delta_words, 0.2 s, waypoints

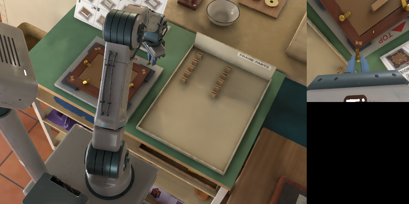R 45 1220 946, 0 100 0, -49 0 87, 14. Base. Camera 1319, 3 85 52, 100 -4 0

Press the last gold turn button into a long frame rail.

R left 54 down 1 away 9 ccw 19 close 14 B500500500
